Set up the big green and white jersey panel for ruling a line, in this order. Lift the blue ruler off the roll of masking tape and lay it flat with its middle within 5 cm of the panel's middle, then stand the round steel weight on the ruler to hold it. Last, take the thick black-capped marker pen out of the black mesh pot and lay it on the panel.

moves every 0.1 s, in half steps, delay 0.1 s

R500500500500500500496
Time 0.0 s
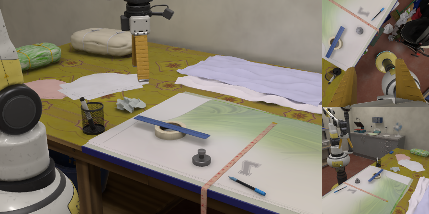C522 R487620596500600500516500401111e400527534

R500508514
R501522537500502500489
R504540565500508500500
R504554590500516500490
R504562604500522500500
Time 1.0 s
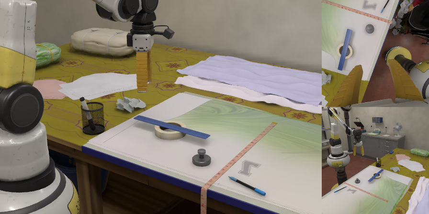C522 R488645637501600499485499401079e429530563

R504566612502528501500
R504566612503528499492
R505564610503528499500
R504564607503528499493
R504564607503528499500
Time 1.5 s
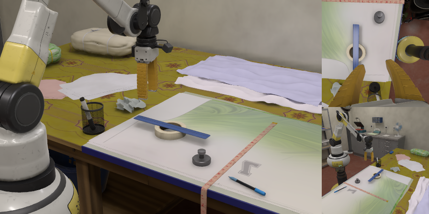C522 R489662666500600499460499408059e441543588

R504564607503528499500
R506566605503526499500
R506572598503520499500
R504574580503514499500
R502570550
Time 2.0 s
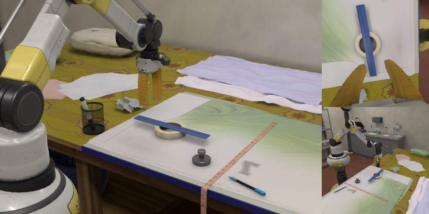C522 R490681692500600499442499418059e447564609

R502554526
R503534509
R501520503
hold
hold
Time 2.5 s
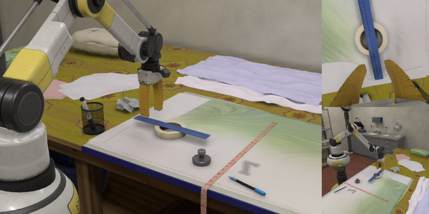C522 R490690695500600500442500419059e448571613

R500502500500500500495
R501516498
R501532498500500500491
R501540498
R500542500
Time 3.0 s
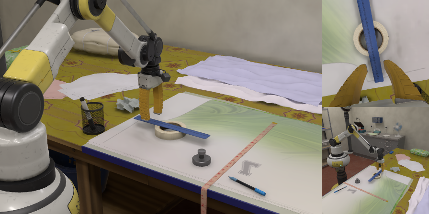C522 R490696695500600500442500419050e449574615

R500532500
R498520499
R498508499
R500502500
R500500500500500500471
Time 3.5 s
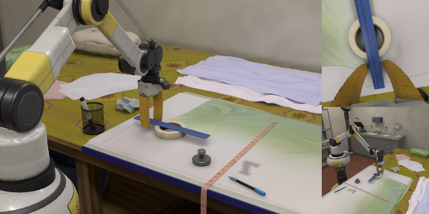C522 R490701695500600500442500419050e450577616

hold
hold
hold
hold
hold
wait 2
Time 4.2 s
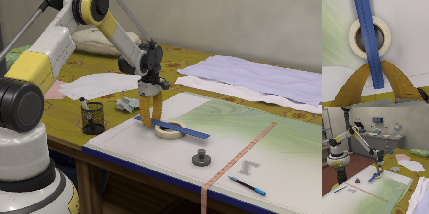C522 R490700695500600500442500419031e450577616

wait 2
R507474497500498500500
R517450490500494500500
R543456469502478501500
R569476452502460501500
R580490446499448502500
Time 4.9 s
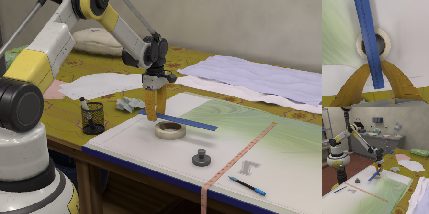C522 R499693689500600501456501410031e453571611

R578496446497444501500
R575500450498444499500
R575500450500444500500
R574500449500444500500
R574500449498444499500
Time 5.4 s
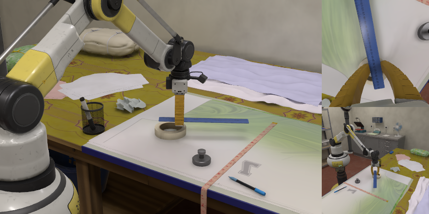C522 R519692676498600500506500400031e463571605

R575500450498442499500
R577500448500442500500
R573500450500444500500
R574500449500442500500
R574504449498444499500
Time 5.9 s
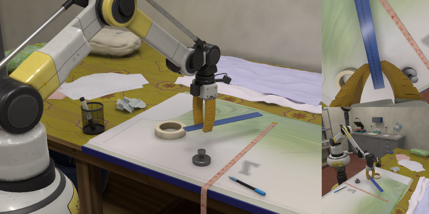C522 R539692662498600499556500417031e472575598

R574510449498448499500
R563528458500462500500
R545544470501478498500
R522542486
R507530493
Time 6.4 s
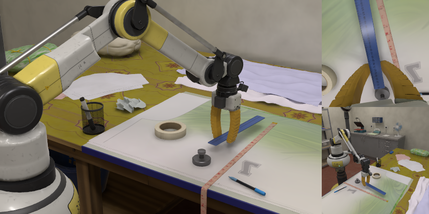C522 R553700653499600499578500437031e480583595

R501514498
hold
hold
hold
R500508500
R500518500
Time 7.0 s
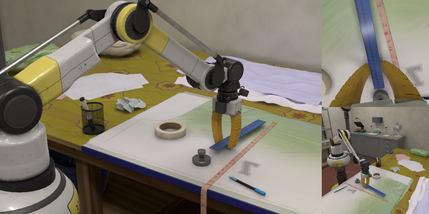C522 R553702652499600499578500437031e480584596

R500518500
R500512500500500500519
hold
hold
hold
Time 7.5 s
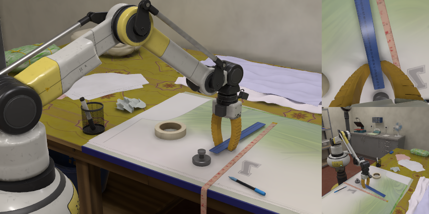C522 R553704652499600499578500437045e481585596

hold
hold
hold
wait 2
R500484500
R498458499
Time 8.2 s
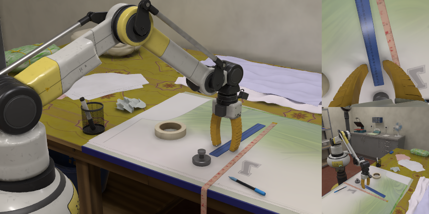C522 R553704652499600499578500437049e480585596

R489426488501500498500
R476410474504500498503
R456426451506500495500
R439454429506500495500
R430472418505500496500
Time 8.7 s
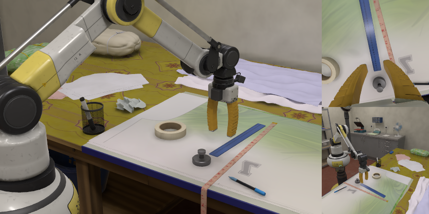C522 R546686645502600502578500437051e471563587

R430484418505500496500
R443500435
R458514455
R478522475499500502500
R492520490
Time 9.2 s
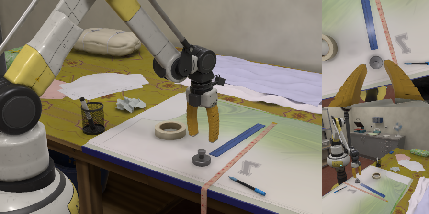C522 R531685628505600506578500437055e465552580

R499512497
hold
hold
hold
R502516501500500500494
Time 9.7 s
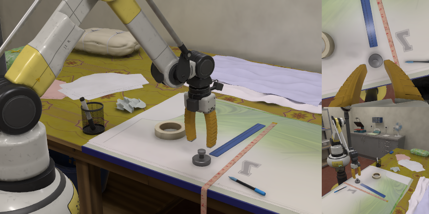C522 R531687627505600505578500437055e466553580

R504532501500500500489
R504540501
R503538502
R502530501
R502518501
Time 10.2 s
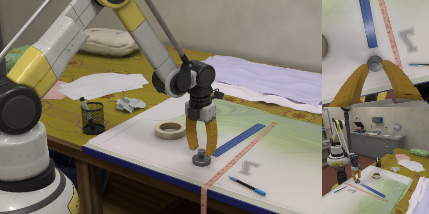C522 R532696628505600505578500437044e470559583

R500508500
hold
hold
R500500500500500500465
hold
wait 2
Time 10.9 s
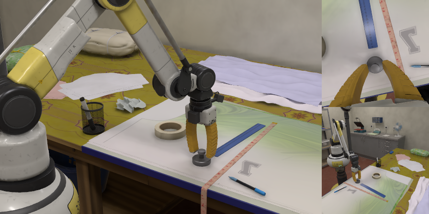C522 R532697628505600505578500437044e471559583

hold
hold
hold
hold
hold
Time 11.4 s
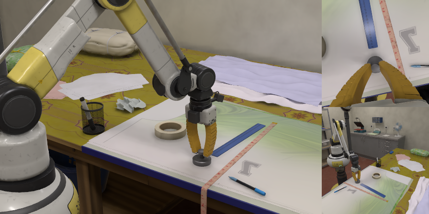C522 R532697628505600505578500437022e471559583

hold
R503478502
R511456512
R530454537
R552466562
R567482579
R571492584
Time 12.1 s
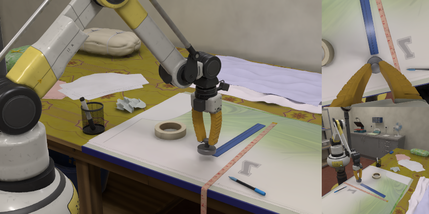C522 R540689637504600505578500437021e471561586

R572498586
R572500583
R569498583
R564500580
R558510568
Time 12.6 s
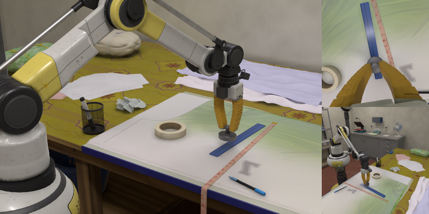C522 R558688659504600504578500437021e479582596

R542520548
R524522529
R509518511
R503510502
R500502500
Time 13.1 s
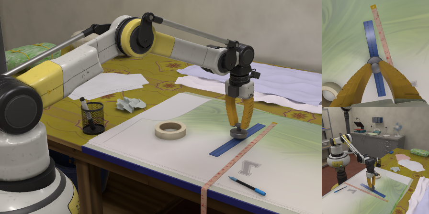C522 R566693669505600505578500437021e482595599

hold
hold
R500506500
R500514500
R501512498
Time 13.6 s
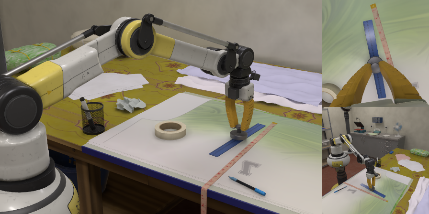C522 R566695669505600505578500437021e482596599

R499510497500500500531
hold
hold
hold
hold
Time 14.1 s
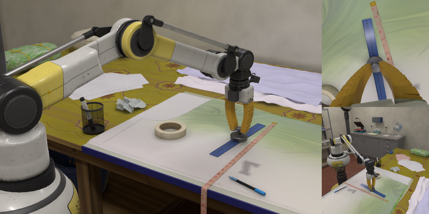C522 R566696668505600505578500437033e483596599

hold
hold
hold
R500474500
R494444498500498500500
R467422499504492501500
